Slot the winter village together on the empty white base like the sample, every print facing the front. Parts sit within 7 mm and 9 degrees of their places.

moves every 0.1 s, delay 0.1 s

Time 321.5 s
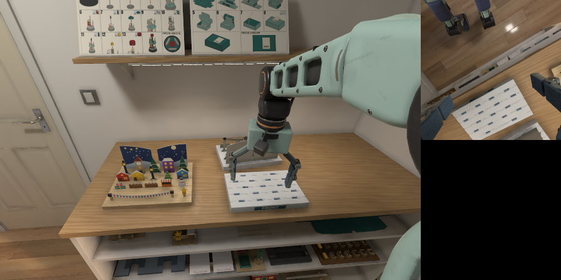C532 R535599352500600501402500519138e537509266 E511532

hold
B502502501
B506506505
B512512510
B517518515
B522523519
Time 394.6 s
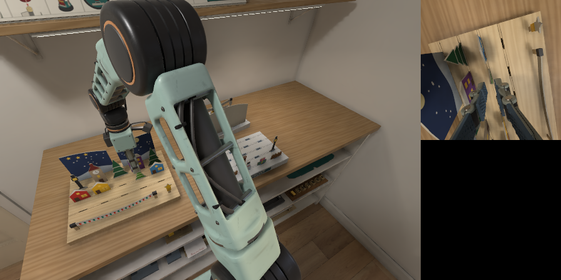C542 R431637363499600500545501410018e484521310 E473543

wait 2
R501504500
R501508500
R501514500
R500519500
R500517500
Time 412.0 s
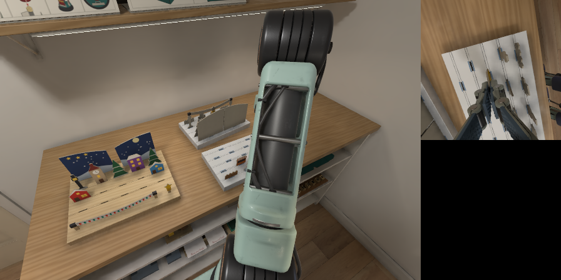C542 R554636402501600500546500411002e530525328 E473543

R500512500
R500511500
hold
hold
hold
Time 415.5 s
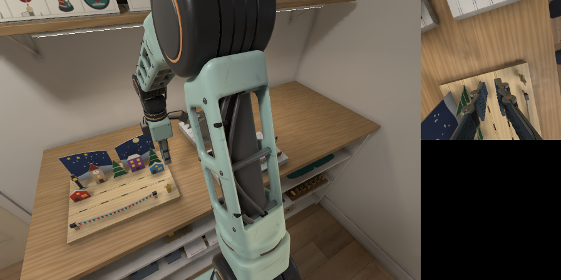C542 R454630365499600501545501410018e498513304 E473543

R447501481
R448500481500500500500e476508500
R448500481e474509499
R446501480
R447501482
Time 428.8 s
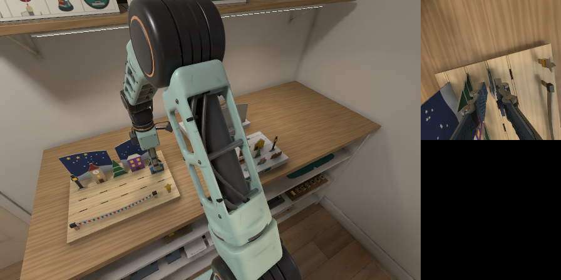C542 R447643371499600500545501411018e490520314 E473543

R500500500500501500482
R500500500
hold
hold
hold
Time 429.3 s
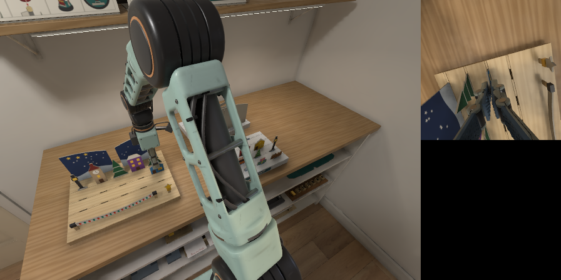C542 R447643371499600500544501410002e489521314 E473543

hold
R500499500
R500495500
R500489500
R500481500
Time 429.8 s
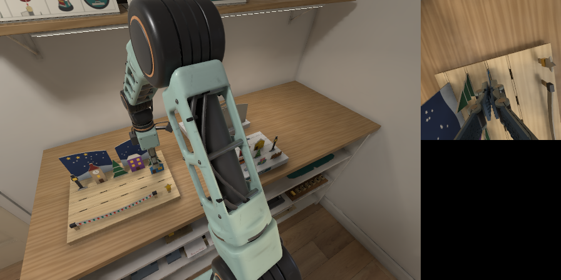C542 R447642371499600501544501410002e490520314 E473543

R502477500
R513481502
R525487505
R538494507
R546498508
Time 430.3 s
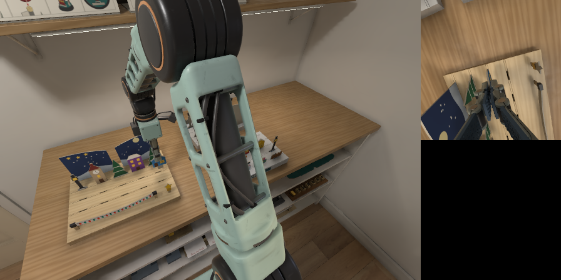C542 R452633372499600501544501410002e495516309 E473543

R552499509
R555499510
R557499511500499499500
R556499510
R555498510
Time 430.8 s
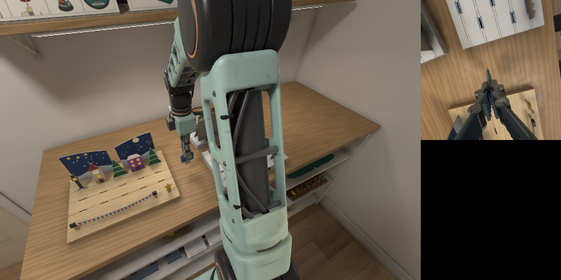C542 R483632377499600500545501411002e507513308 E473543

R556498510500499499500
R554499510
R550500509
R542502508
R532504506
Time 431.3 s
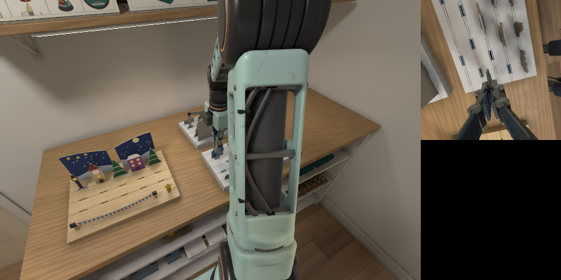C542 R512631382500600500546500411002e515513309 E473543

R520507504
R510508502
R503506501
hold
R500500500
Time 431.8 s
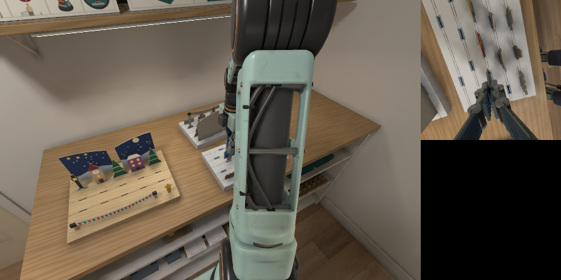C542 R520634384500600500546500411002e517514312 E473543

Re496499499
hold
hold
R499501500
R498503500
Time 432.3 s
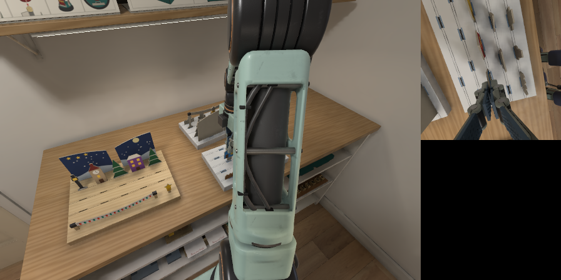C542 R520634384500600500546500411002e516514312 E473543

R498504500
R500505500
R500508500
R500511500
R500512500
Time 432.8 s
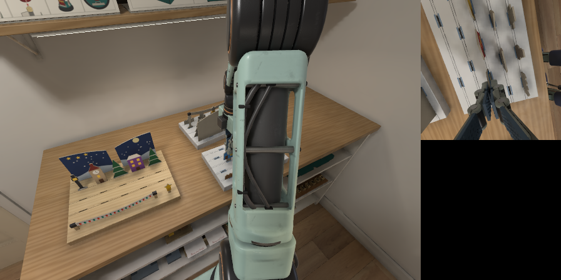C542 R519638384500600500546500411002e516515314 E473543

R500511500
R500506500501500500500
hold
hold
hold
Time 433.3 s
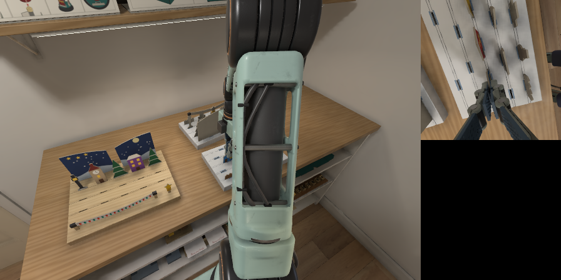C542 R519641384500600501546501411002e516516315 E473543

hold
hold
hold
R500500500500500500512
hold
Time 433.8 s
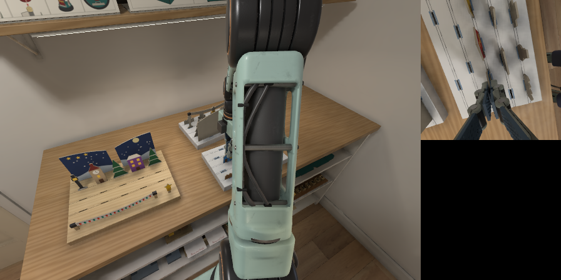C542 R519641384500600501546501411005e516516315 E473543

hold
hold
R500499500
R500494500
R500487500
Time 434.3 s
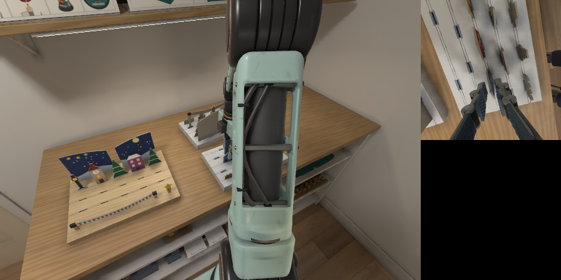C542 R519641384500600501546501411018e516516315 E473543

R500478500
R498475499
R490479497
R479486495
R467491493
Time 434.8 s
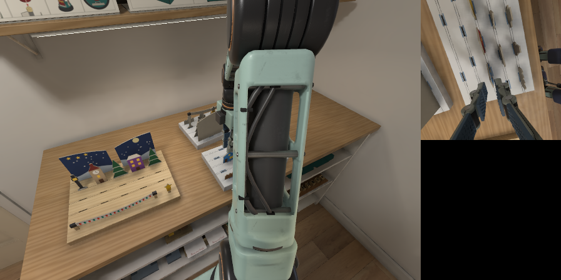C542 R516630383500600501546501411018e516513309 E473543

R459495490
R452497488
R448497487
R446496487
R445496487
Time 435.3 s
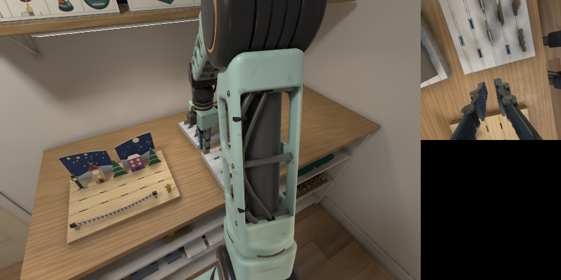C542 R491627377501600501546501411018e510511304 E473543

R446496488
R445497487499501501500
R445497487
R446496487
R445496487
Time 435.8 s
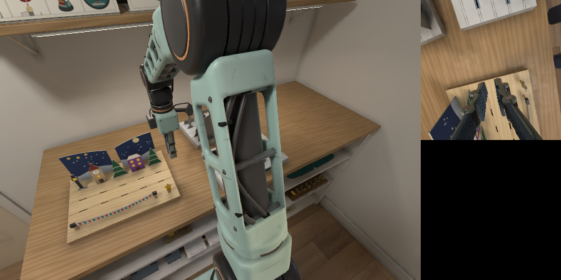C542 R462625370500600501545500411018e502512304 E473543

R444497487
R446497488
R446496487
R447496487
R446496487
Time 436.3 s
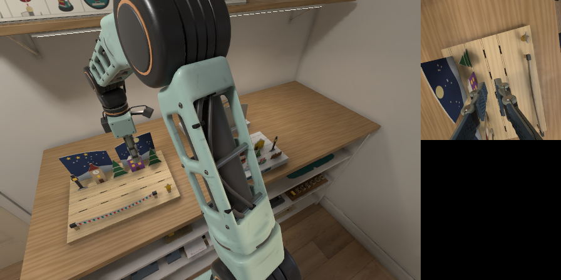C542 R429623362500600500545500411018e488518307 E473543

R446497487
R446497488
R446497488
R446498487e466522500
R447501487
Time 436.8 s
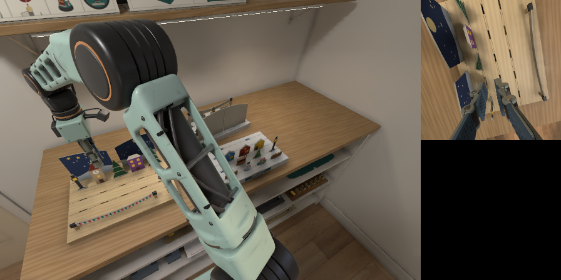C542 R403621356500600500545500411018e475525309 E473543

R451505489
R461510492
R473514494
R485513496
R493510499
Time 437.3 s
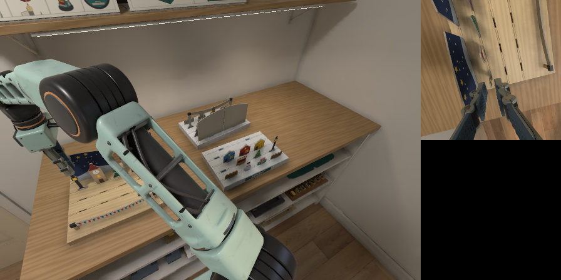C542 R382625351500600500545500411018e459539310 E473543

R498505500
hold
hold
R500504500
R499510500500501500500
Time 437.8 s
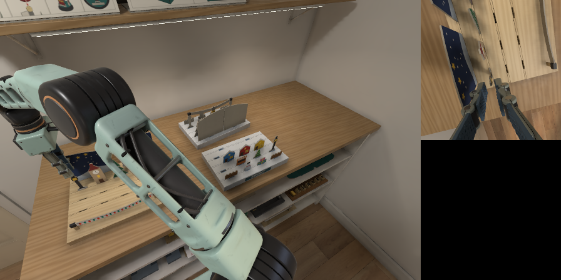C542 R381628351499600500545501411018e457540310 E473543

R499516500
R499520500
R500517500
R500512500
R500506500
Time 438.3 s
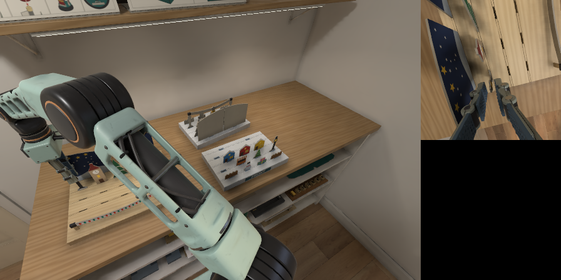C542 R380636351499600500544501410018e456543311 E473543

R500503501
hold
R500500500500500500482
hold
hold
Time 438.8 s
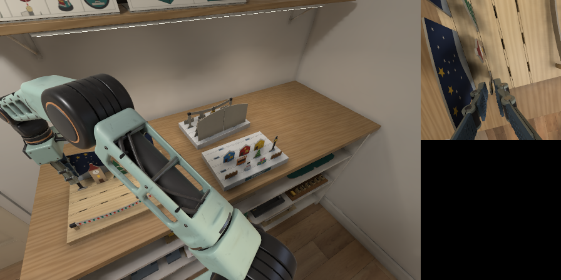C542 R380637351499600500544501410011e456543311 E473543

R500500500
hold
hold
R500497500
R500493500
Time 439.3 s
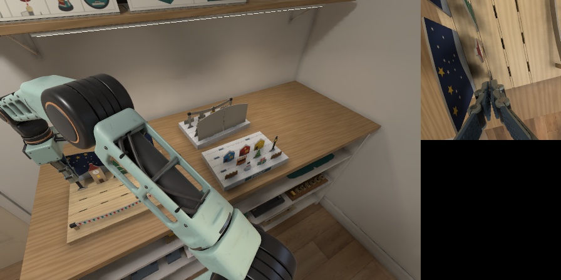C542 R380637351499600500544501410002e456543311 E473543

R500485500
R501479500
R508475501
R520473503
R534477504
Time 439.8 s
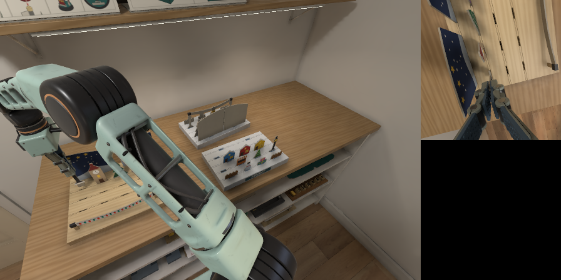C542 R384626352499600501544501410002e460537310 E473543

R545485506
R551494507
R554499508
R556501508
R555501508
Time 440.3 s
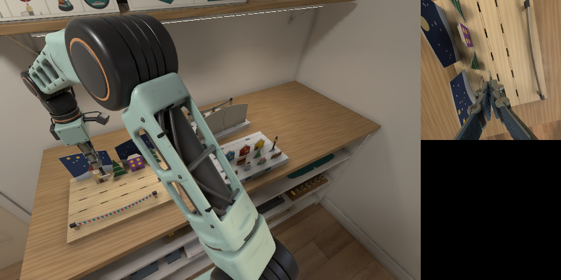C542 R409622355499600501544501410002e475524307 E473543

R554501508
R554501508
R555502508
R556502508
R556501509
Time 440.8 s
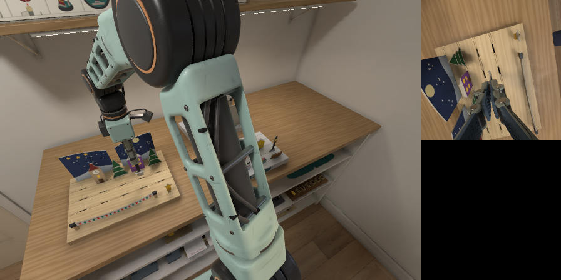C542 R438623359499600501544501410002e492514303 E473543

R555501508500499499500
R555502508
R555502508
R555501508
R556501508500499499500
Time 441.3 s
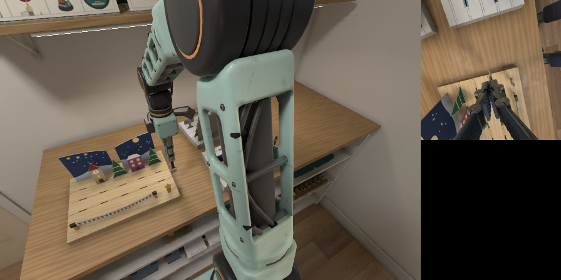C542 R468624364499600501545501411002e504509297 E473543

R556501508
R555502509
R553502508
R552501508
R545502507
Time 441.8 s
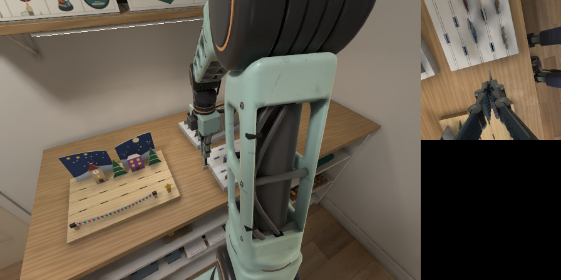C542 R498624368499600501546501411002e512508294 E473543

R537505506
R525508504
R513509502
R506507501
R502504500
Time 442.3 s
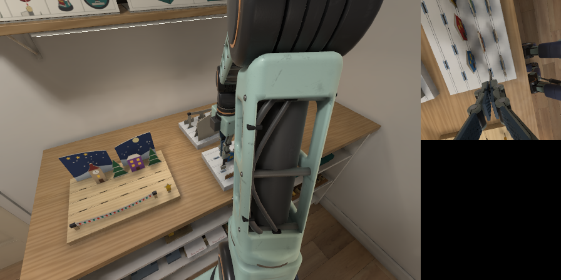C542 R513628370500600501546500411002e515508297 E473543

hold
hold
hold
R499501500
R498503500
R499505499
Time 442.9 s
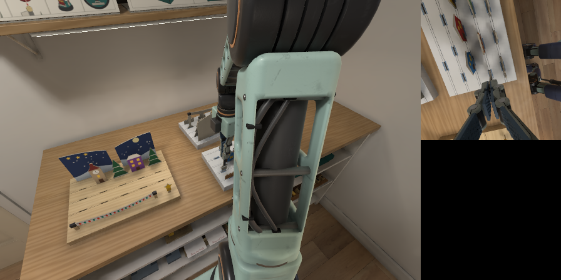C542 R513629370500600501546501411002e515509298 E473543

R500506500
R500508500
R500511500
R500512500
R500510500
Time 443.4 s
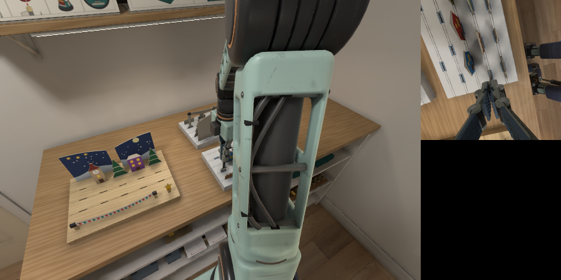C542 R513632370500600501546500411002e515509300 E473543

R500505500
hold
R500500500
hold
R500500500500500500512
hold
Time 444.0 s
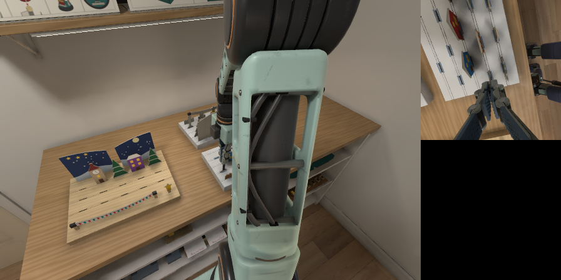C542 R513635370500600501546500411003e515510302 E473543

hold
hold
R500499500
R500496500
R500490500
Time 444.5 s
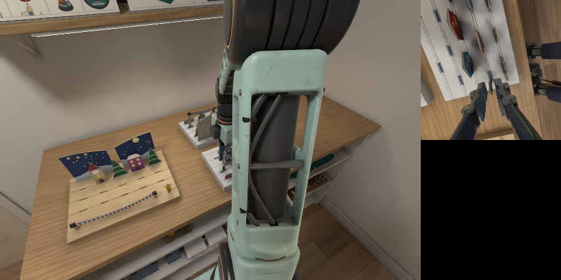C542 R513635370500600501546500411018e515510301 E473543

R500482500
R499477500
R494478501
R487483502
R477490504
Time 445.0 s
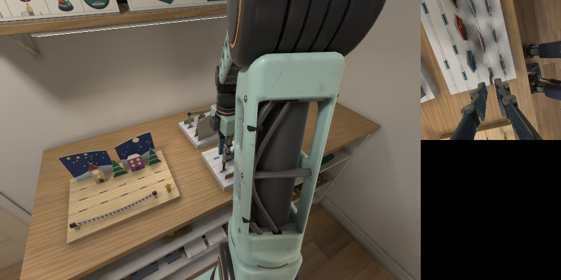C542 R512626370500600501546501411018e515508296 E473543

R468496505499500500500
R458499507
R452499507
R449499508500501501500
R449499508
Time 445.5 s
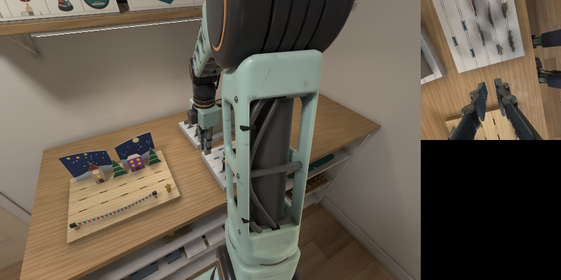C542 R490623374500600500546500411018e509510300 E473543

R448500508
R448500508501501501500e479508513
R448499508
R448499508
R453500508
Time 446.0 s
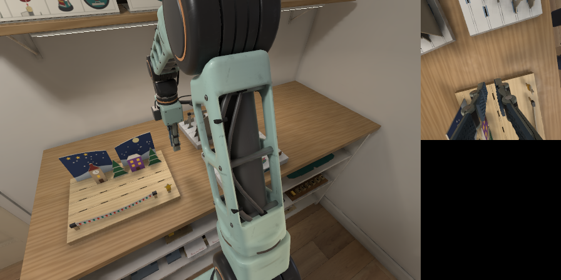C542 R465622378500600500544501410018e500514307 E473543

R457500507
R463502506
R473505504
R484507503
R492508501
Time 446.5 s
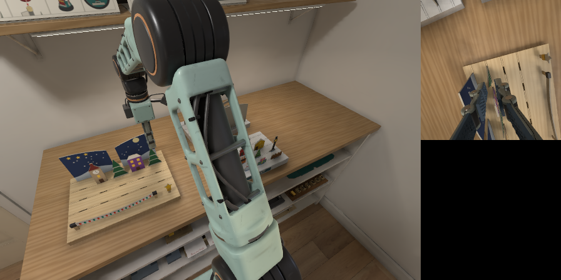C542 R443624381499600500544501410018e489521314 E473543

R498506500
R500502500
hold
hold
R501504500
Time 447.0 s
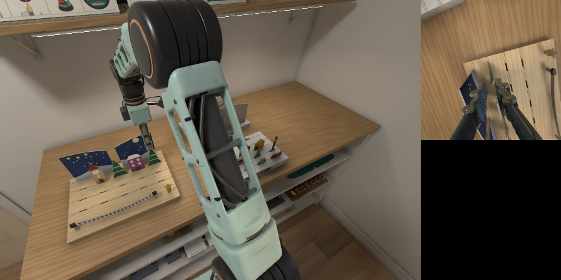C542 R441626381499600501544501410018e489521315 E473543

R501508500500500499500
R501514501
R500517501
R500515500
R500510499
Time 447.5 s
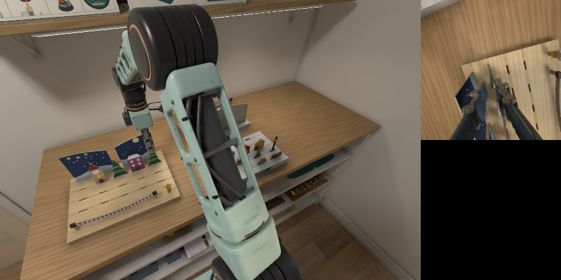C542 R442632381500600501544501410018e487523317 E473543

R500505500
R500503500
hold
hold
R500500500500500500482
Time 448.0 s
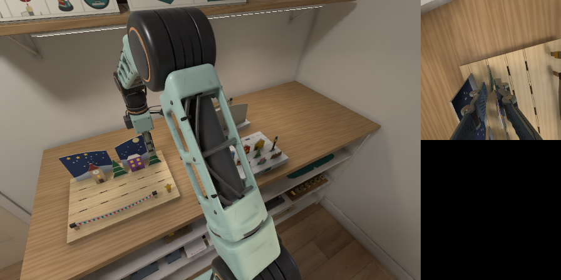C542 R442634381500600501545501410018e487524317 E473543

hold
hold
hold
hold
hold
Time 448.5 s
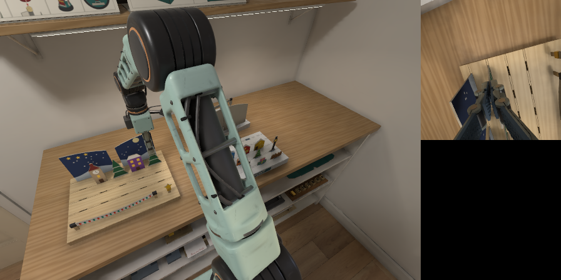C542 R442634381500600501545501410002e487524317 E473543

R500499500
R500494500
R500489500
R500482500
R502478500
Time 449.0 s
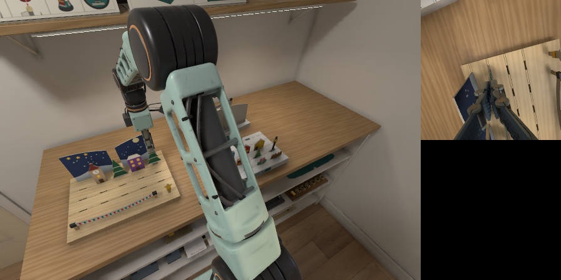C542 R442631381500600501545501410002e488523317 E473543

R512480503
R524487507
R536494511
R543498513
R549500514
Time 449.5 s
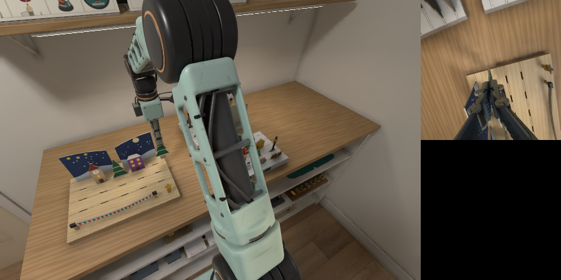C542 R453623385500600501545501410002e493519314 E473543

R552499515500499500500
R553499515
R554499515
R554500515
R554499516500499499500
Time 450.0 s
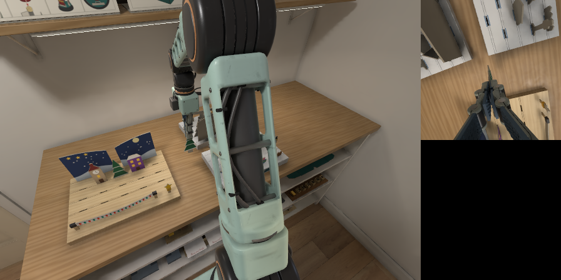C542 R485623393499600501545501411002e506517316 E473543

R554499516
R553499515
R553499515e513504509
R554499516
R554500516
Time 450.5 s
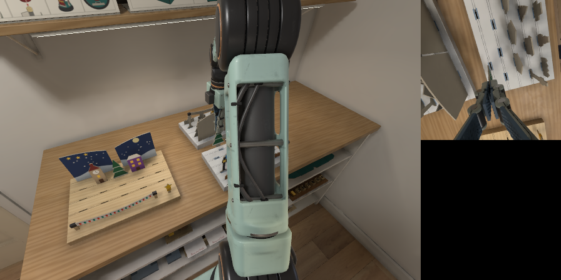C542 R514622402500600500546500411002e515519320 E473543

R554500515
R553499515
R554499516
R552500515
R548500514
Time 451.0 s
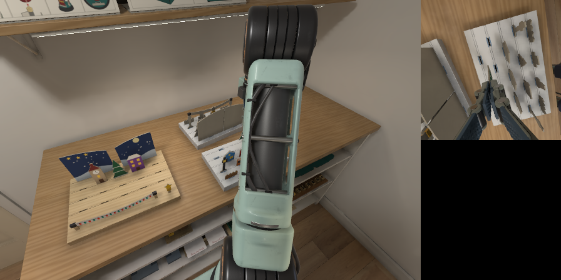C542 R541622409500600500546500411002e523524327 E473543

R540501512
R530504509
R518508505
R509509503
R503506501
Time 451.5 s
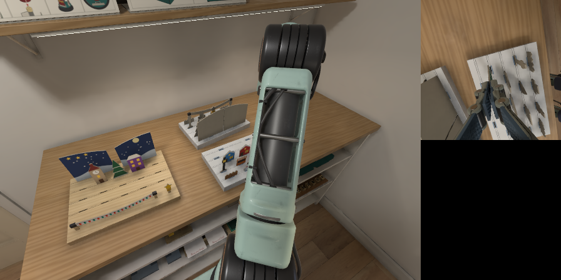C542 R557625414500600500546500411002e532531333 E473543

hold
R500500500
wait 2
R501501499
R501503499
R501504499
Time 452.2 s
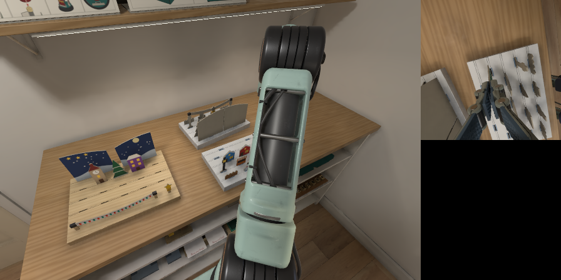C542 R558626414501600500546500411002e532531334 E473543

R500506500
R500509500
R500511500
R500511500
R500510500
